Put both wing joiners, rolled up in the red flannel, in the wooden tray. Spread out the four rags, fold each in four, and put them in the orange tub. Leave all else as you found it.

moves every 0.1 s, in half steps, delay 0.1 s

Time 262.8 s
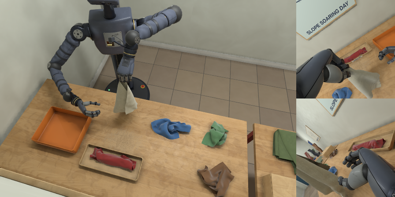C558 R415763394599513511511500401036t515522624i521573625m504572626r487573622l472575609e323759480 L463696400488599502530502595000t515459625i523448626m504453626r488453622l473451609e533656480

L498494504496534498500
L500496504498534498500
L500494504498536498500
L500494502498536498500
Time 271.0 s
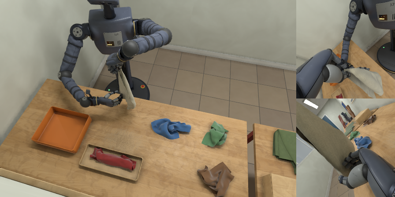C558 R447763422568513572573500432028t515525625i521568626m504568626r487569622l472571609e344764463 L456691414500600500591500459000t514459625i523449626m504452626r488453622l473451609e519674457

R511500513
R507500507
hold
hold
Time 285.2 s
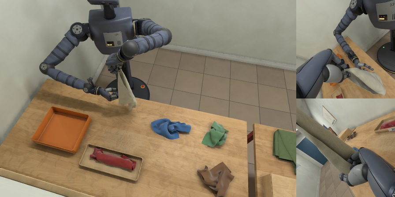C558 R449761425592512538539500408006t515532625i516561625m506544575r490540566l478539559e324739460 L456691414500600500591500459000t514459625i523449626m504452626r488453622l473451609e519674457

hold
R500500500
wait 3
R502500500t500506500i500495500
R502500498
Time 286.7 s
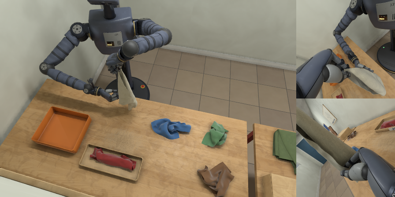C558 R449762425591513539539500408000t514540626i516554626m506544575r490540566l478539559e325738459 L456691414500600500591500459000t514459625i523449626m504452626r488453622l473451609e519674457

Rt502518493i503481493l501501497
R500500500m500500497r500500497
Rm500500497r500500497l501501498
Rt504516495i496487494m500500497r500500497l501501498
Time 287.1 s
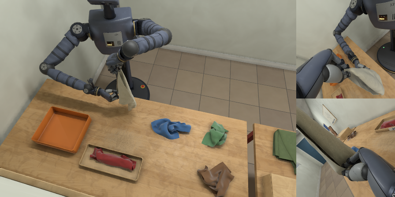C558 R449762424591513539539500408000t511545624i524546624m506544571r490540563l479540557e325738459 L456691414500600500591500459000t514459625i523449626m504452626r488453622l473451609e519674457

Rm500500497r500500497l500500498
Rt507513496m500500497r500500497l500500498
Ri501486494m500500497l500500498
Rm500500497r500501498l500501498
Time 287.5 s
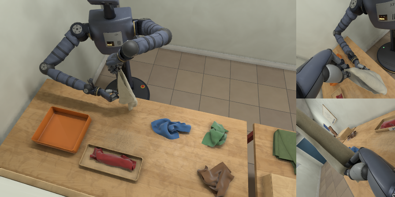C558 R449762424591513539539500408000t506547623i518548624m506544568r490540559l479540554e325738458 L456691414500600500591500459000t514459625i523449626m504452626r488453622l473451609e519674457

Rm500500497r500501498l500501498
Rm500500497
Rm500500497r500501499l500501499
hold
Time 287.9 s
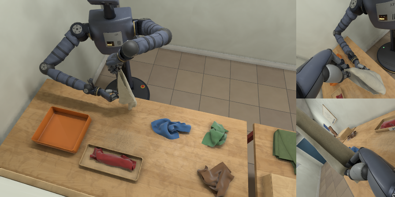C558 R449762424591513539539500408000t506547623i517547624m506545566r490541557l478541552e325738459 L456691414500600500591500459000t514459625i523449626m504452626r488453622l473451609e519674457

Rm500500497r499502499
hold
hold
hold
hold
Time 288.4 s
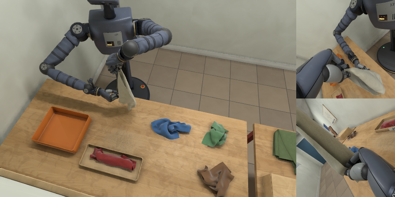C558 R449762424591513539539500408000t506547623i517547624m506546564r490542556l478542551e325739459 L456691414500600500591500459000t514459625i523449626m504452626r488453622l473451609e519674457

hold
hold
hold
hold
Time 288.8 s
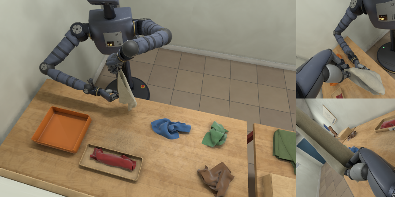C558 R449762424591513539539500408000t506547623i517547624m506546564r490542556l478542551e325739459 L456691414500600500591500459000t514459625i523449626m504452626r488453622l473451609e519674457

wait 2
R496496496500504500500 L504498500500494500500
R491494493498508502500 L508498497500488500500e513492509
R487492489499514506500 L512498497502484502500
R485488485499516506500 L514496497502482502500
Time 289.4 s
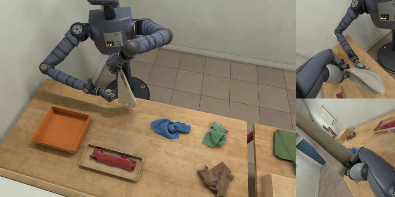C558 R448762423592513537537500407000t506547623i517547624m506546564r490542556l478542551e324739460 L457691413500600500593500463000t514459625i523449626m504452626r488453622l473451609e521674458

R482488483499518506500 L518496494502480502500
R482488483499518508500 L517498492502478502500
R482488483501520508500 L517498492502476502500
R482486481499520506500e494518523 L518496494502478502500
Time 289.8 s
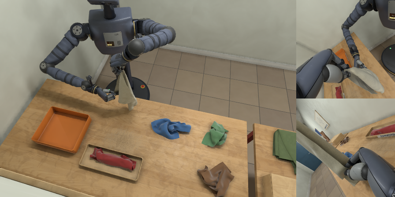C558 R445759420595519524525501403000t506547623i517547624m506546564r490542556l478542551e321743465 L460691412499600502597502477000t514459625i523449626m504452626r488453622l473451609e525674460

R482486481499520506500e496514518 L518496494502478502500
R482486481499518508500e497514516 L516498495502478502500
R484488483501518508500e499516514 L517498492502476502500
R484486483499520508500e501514510 L517498490502476502500
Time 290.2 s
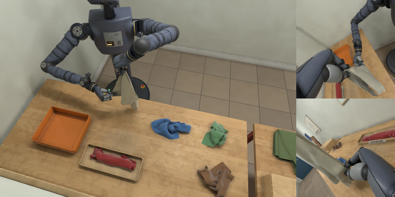C558 R441757415596524510510501401000t506547623i517547624m506546564r490542556l478542551e320746470 L464690411497600504600503494000t514459625i523449626m504453626r488453622l473451609e530674463

R482484481499518508500 L517498486502478502500
R482484479499516510500 L517500484502478502500
R480478474497512514500 L518500480502478504500
R479476470498506518500 L518502476502478504500e509496507
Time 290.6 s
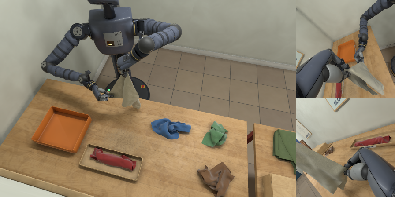C558 R437754410595531497497501400000t506547623i517547624m506546564r490542556l478542551e320747470 L468690408495600505599504511000t514459625i523449626m504453626r488453622l473451609e534674465

R481474470500498518500 L518502472502478502500
R483476471500494518500 L518502472504478502500
R484476473500492520500 L518504472504478504500
R484476473500492520500 L518504472502478504500
